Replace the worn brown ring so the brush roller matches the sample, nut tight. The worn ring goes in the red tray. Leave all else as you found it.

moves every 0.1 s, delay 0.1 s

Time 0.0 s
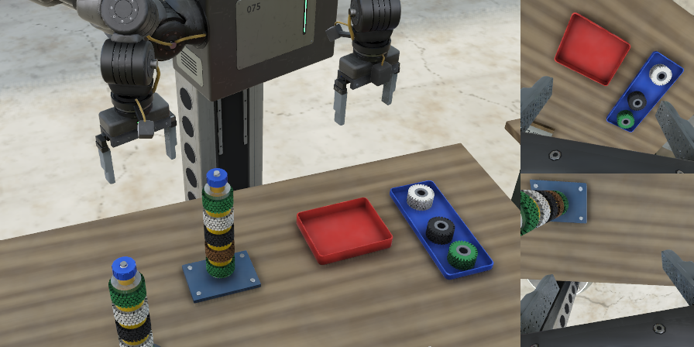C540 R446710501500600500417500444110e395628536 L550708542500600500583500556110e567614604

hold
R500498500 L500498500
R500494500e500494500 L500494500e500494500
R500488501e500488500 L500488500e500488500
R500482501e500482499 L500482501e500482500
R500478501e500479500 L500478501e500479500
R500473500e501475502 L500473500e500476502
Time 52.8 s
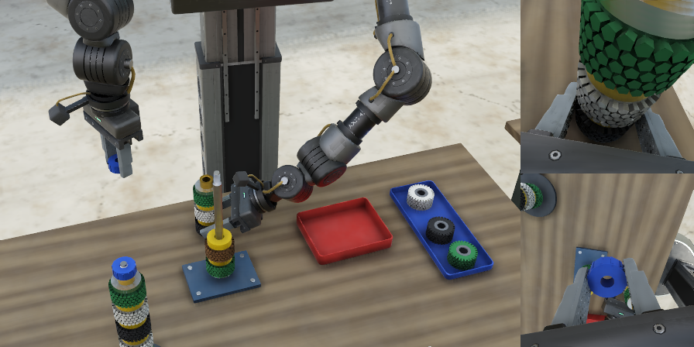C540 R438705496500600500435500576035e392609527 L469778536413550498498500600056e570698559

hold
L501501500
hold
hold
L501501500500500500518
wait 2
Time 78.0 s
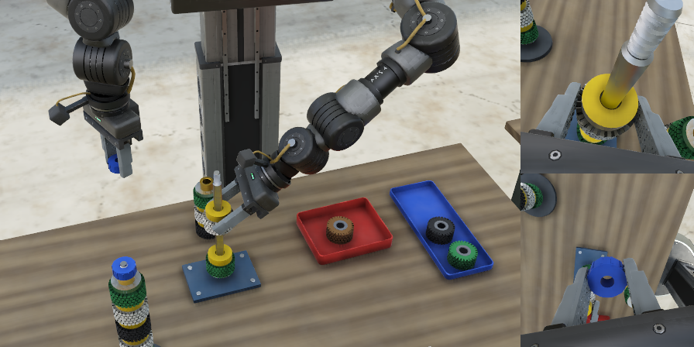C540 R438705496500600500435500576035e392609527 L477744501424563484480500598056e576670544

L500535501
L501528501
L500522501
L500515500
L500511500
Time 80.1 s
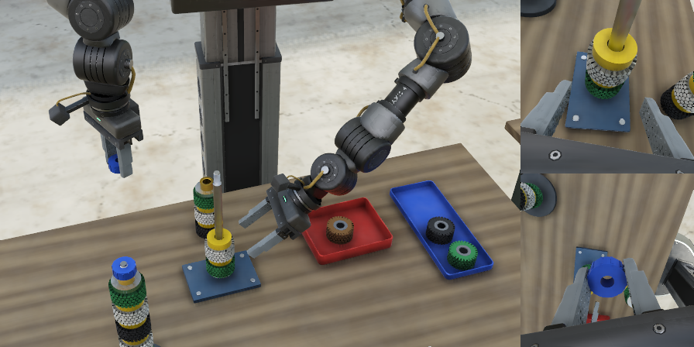C540 R438705496500600500435500576035e392609527 L494758506424563484479500598074e585677550

L504515530499505504500
L496520536499506505500
L492525542499507506500
L491526544500508507500
L492523541500507506500
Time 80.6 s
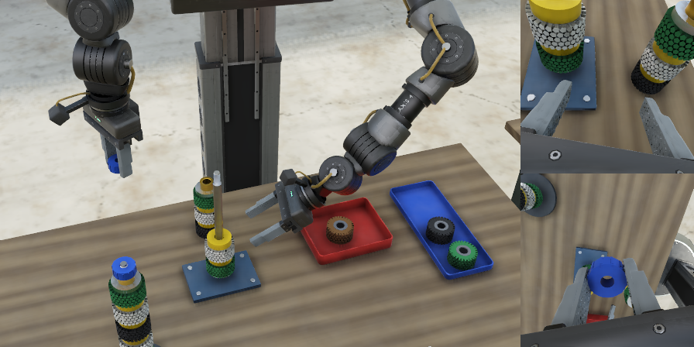C540 R438705496500600500435500576035e392609527 L494767523417556491490500599074e591684555

L493518533499505505500
L495513523499504503500
L497509515500503502500
L499504507
L500502503
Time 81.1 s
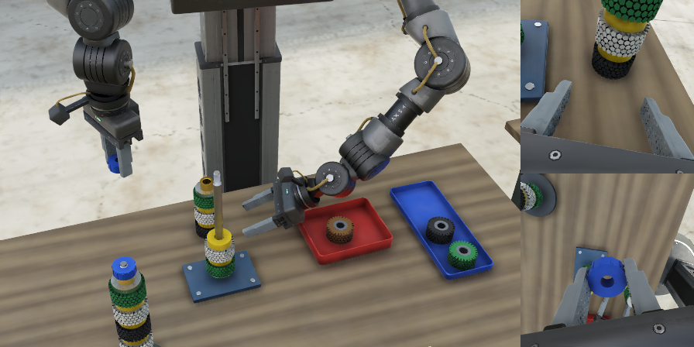C540 R438705496500600500435500576035e392609527 L492775536414550498498500600074e590693561

hold
hold
L495501499
L489502499
L480505499
L473506499
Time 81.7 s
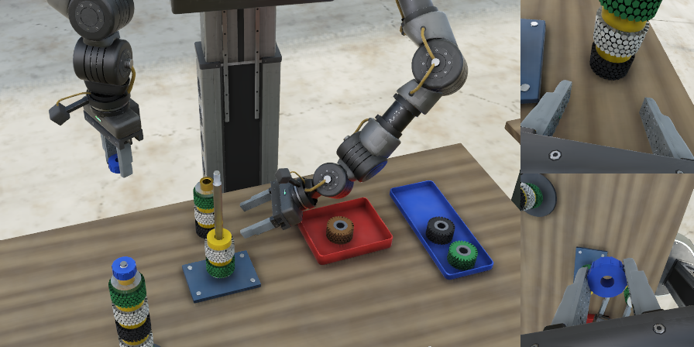C540 R438705496500600500435500576035e392609527 L490776536414550498498500600074e588694561

L469507500
L470506499
L473504500
L477501500
L481500500
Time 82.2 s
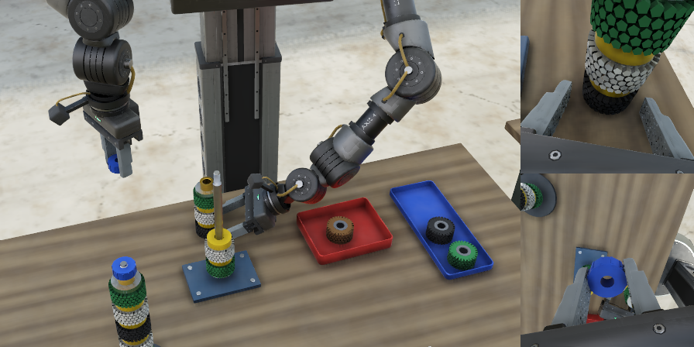C540 R438705496500600500435500576035e392609527 L474779536414550498498500600074e573699560

L486500499
L493500500
hold
L500500500
L500500500500500500460
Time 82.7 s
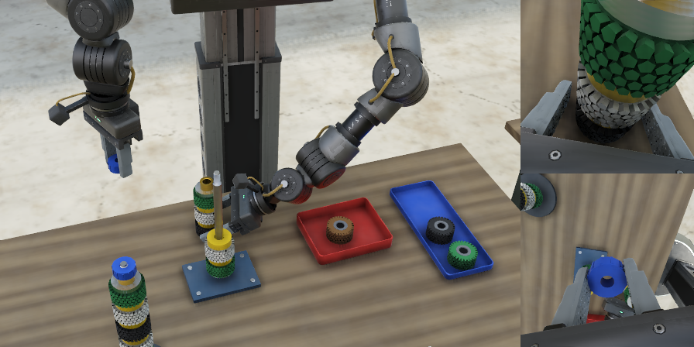C540 R438705496500600500435500576035e392609527 L469779536414550498498500600074e570700560

L500500500500500500460
L500500500500500500460
L500500500500500500460
L501500500500500500460
L501500500500500500490
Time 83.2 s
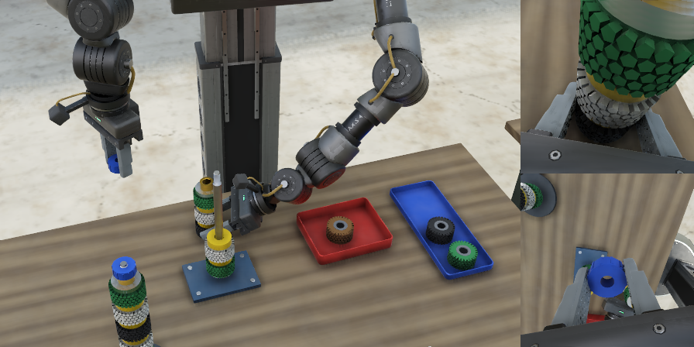C540 R438705496500600500435500576035e392609527 L469779536414550498498500600056e570700560

L500500500500500500490
L500500500500500500490
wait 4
L500495500
L500490500
L500482500
L500476501
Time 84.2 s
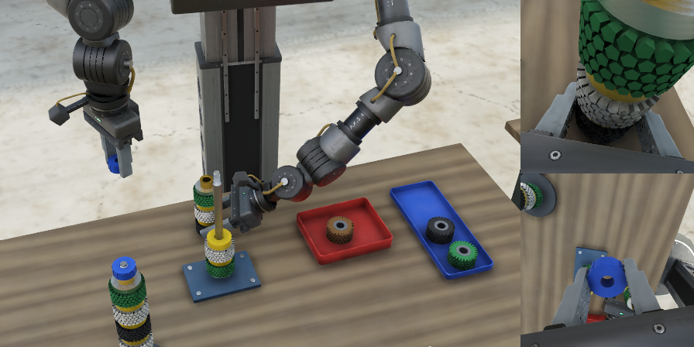C540 R438705496500600500435500576035e392609527 L469775536414550498498500600056e572698559

L500468500
L500461500
L500456500
L500455501e515471486
L500452500
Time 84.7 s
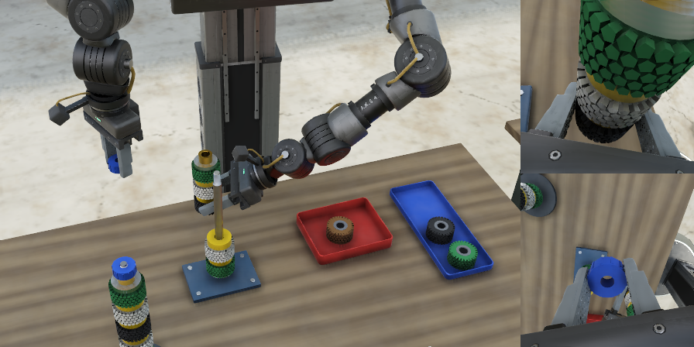C540 R438705496500600500435500576035e392609527 L469756536414550498497500600056e580686552

L500452500
L500452500
L500452501
L500452500
L500453500
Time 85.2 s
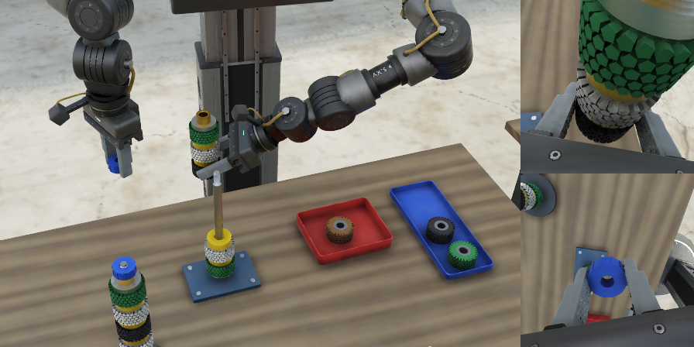C540 R438705496500600500435500576035e392609527 L469734536414550498498500600056e585674548

L500453499e507467492
L501454497e504465492
L501457493
L503464488
L505472480500498501500
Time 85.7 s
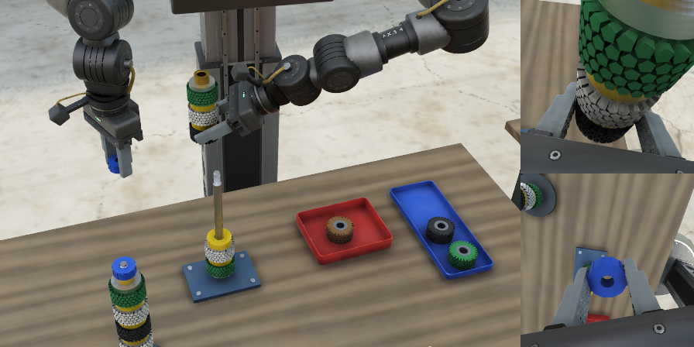C540 R438705496500600500435500576035e392609527 L470709533414550498498500600056e589654544

L506479472500495501500
L508488465500493500500
L510494459500492500500
L510500457500493500500
L509503460500494500500
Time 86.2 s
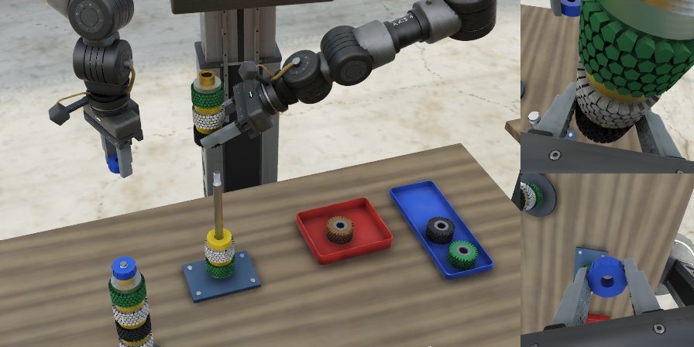C540 R438705496500600500435500576035e392609527 L474704515414550489487500599056e590650544

L507504466499494500500e495499498
L506503472499495500500
L505502481500497500500
L503501488500498500500
L502500494
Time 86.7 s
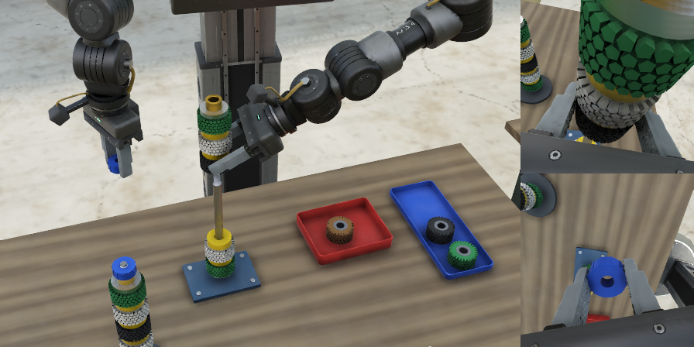C540 R438705496500600500435500576035e392609528 L477706502415550483480500598056e588650543

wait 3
L500499501
hold
L500499501
hold
L500499501
hold
hold
L500503500
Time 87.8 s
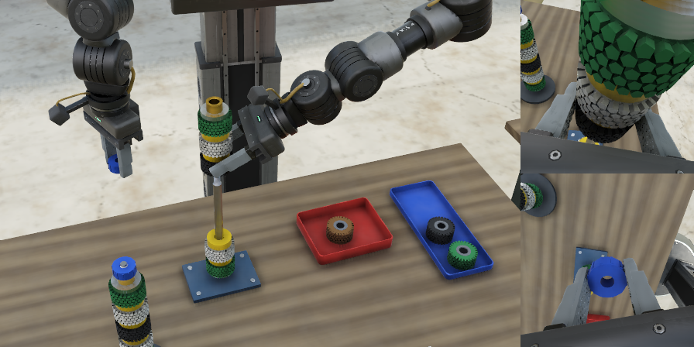C540 R438705496500600500435500576035e392609528 L477706501415550482480500598056e588650543

L500507500500500501500
L500512501
L500514500
L500516500
L500516500
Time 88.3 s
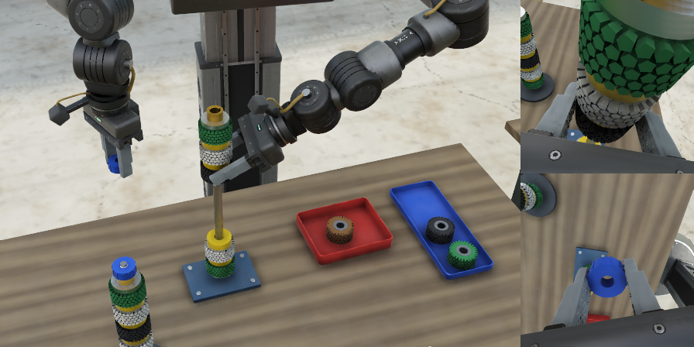C540 R438705496500600500435500576035e392609528 L477711501415549482480500598056e588654543

L500516501
L500516501
L501518501
L500521501
L500524501
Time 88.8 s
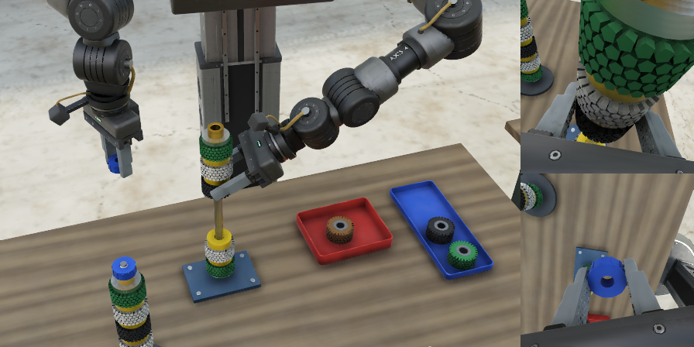C540 R438705496500600500435500576035e392609528 L477721501415550482480500598056e586662544

L500525501
L500525501
L500524501
L500525501
L500525501
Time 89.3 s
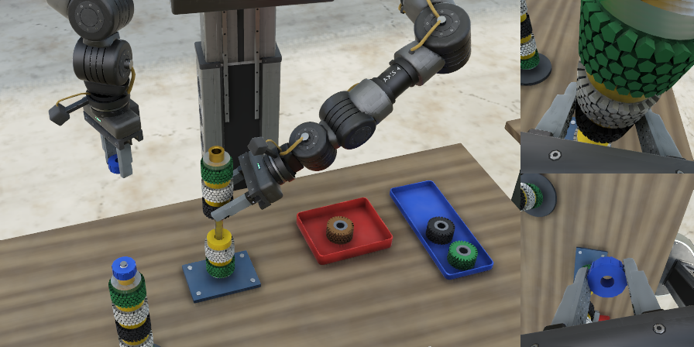C540 R438705496500600500435500576035e392609527 L477733501415549482480500598056e583669545

L500525501
L500524501
L500522501
L500519501
L500514501
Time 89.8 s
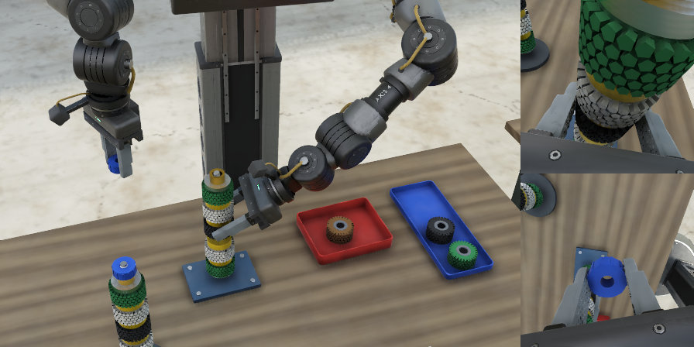C540 R438705496500600500435500576035e392609528 L477746501415550482480500598056e579677548

L500510501
L501506501
hold
hold
hold
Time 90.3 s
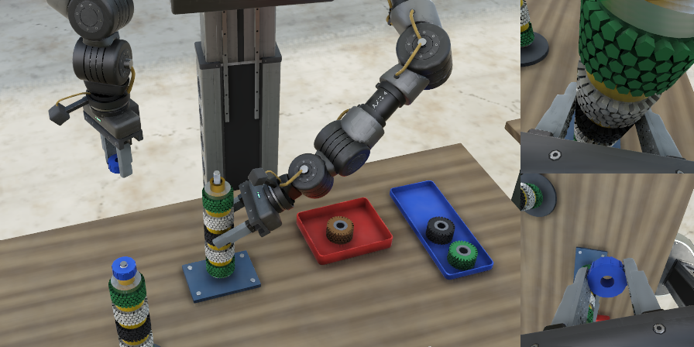C540 R438705496500600500435500576035e392609528 L477749501415549482480500598056e577680549

L500501501500500500518
hold
hold
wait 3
L501499500
L505499501
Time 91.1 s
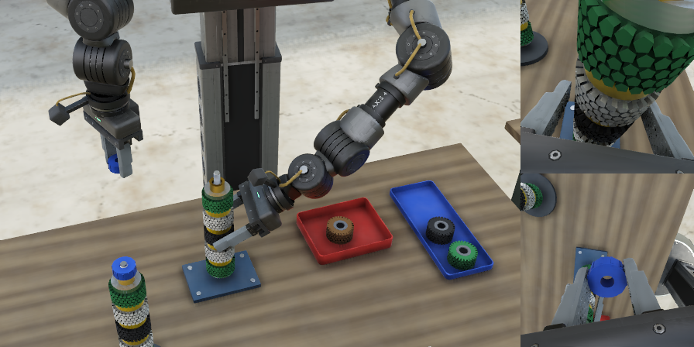C540 R438705496500600500435500576035e392609528 L477750501415549482480500598074e577680549

L511498502
R505500501500498500500 L520497503
R512499502500497500500 L527496505
R522499503500494500500 L537495508
R530499504500491500500 L544494510
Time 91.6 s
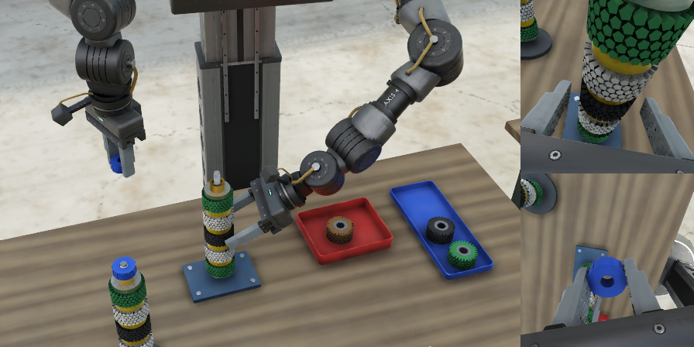C540 R440705496500600500434500575035e393609527 L484749502415550482479500598074e584679550

R540499505500488500500 L548493510
R547498506500486500500 L547493509e538484512
R551498507500485500500 L540495508
R551498507500485500500 L532496507
R547499506500486500500 L522497506
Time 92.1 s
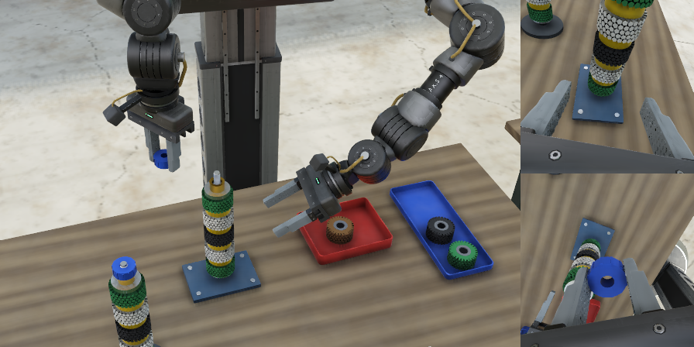C540 R460705499500600500419500559035e410608522 L506745507415549482479500598074e603673556

R540500505500488500500e537497496 L515497504
R530506504500491499500e528501497 L507499502
R520511503500494499500
R510514502 L499500500
R503512500
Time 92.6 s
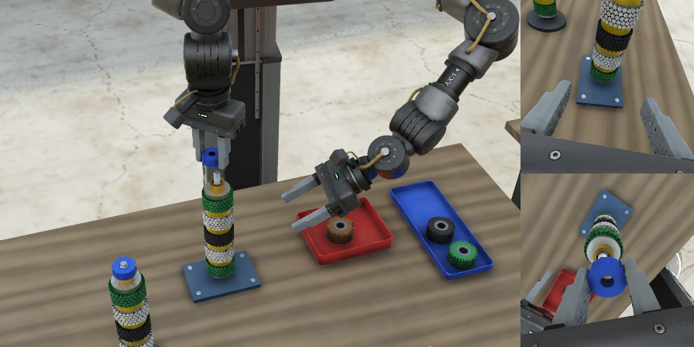C540 R479707502500600500410500543035e427608519 L514745509415549482479500598074e609671558

R500508500500500500500
hold
hold
hold
R499504500
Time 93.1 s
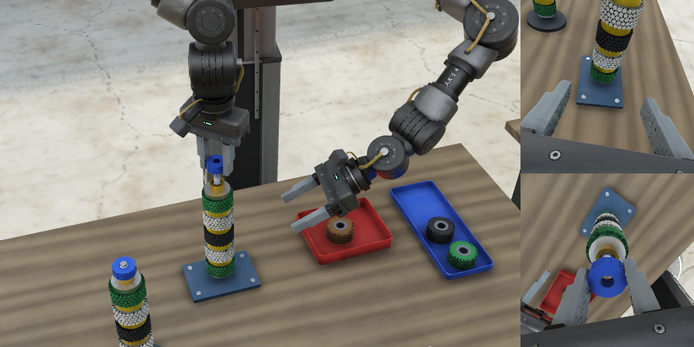C540 R480710502500600500409500542035e428611518 L513744509415549482480500598074e609671558

R499508499
R499511500
R500511500
R500511501
R500509501
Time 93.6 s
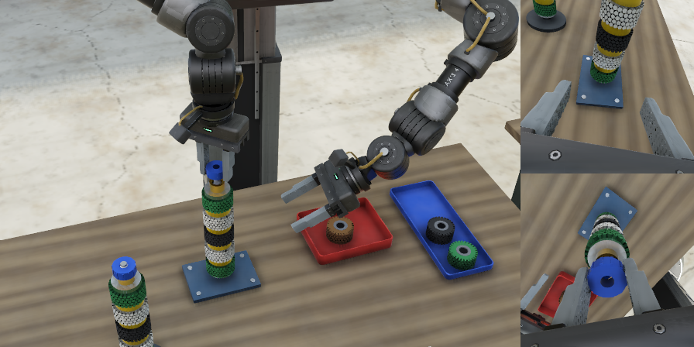C540 R480714502500600500409500542035e429614518 L513745509415549482480500598074e609671558

R500505500
R499502501
L500500500
hold
R499502501500503500500
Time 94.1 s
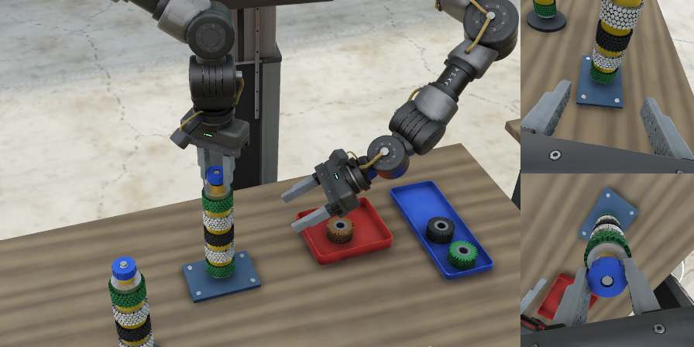C540 R480716501500600500409500542035e429615517 L513745509415549482480500598074e609671558

R499502501500522500500
R499502501500543500500
R499502501500554500500
R499502501500557500500
R500502501500558500500
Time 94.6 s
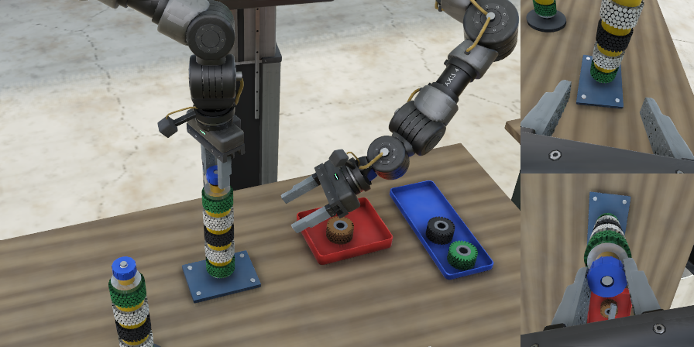C540 R480716501500600500448500585035e427618516 L513745509415549482480500598074e609671558

R500502501500558500500
R500502501500557500500e497510498
R500502501500558500500
R500502501500558500500e499505499
R499502501500557500500e500501500
